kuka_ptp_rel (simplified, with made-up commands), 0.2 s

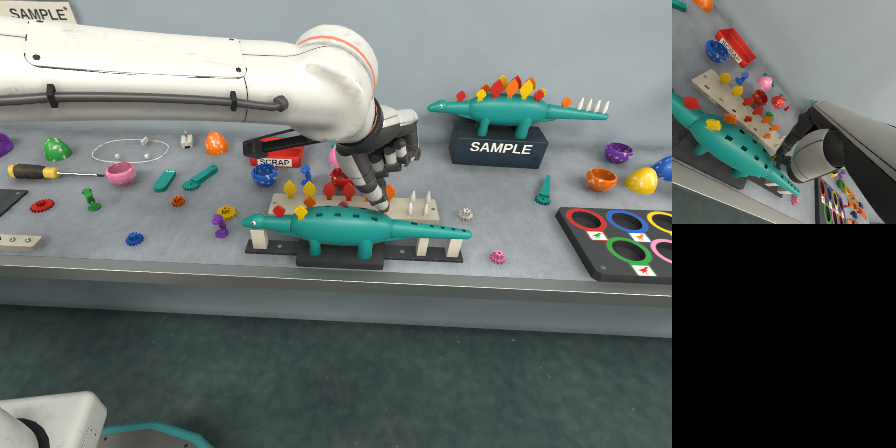R joints 76 11 89 23 57 -100, 319 -602 116, 0 -34 -94, 97 -25 9, 0, tips 21 57 176, 23 76 178, 9 64 89, -15 61 79, -32 60 72. Torso joints 261. Base. Camera -174 -465 491, 75 -10 -65, -12 -99 1

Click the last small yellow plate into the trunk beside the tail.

PTP_REL {A1 0.06, A2 0.08, A3 0.51, A4 0.50, A5 -0.51, A6 -0.40}
GRIP(0.3)
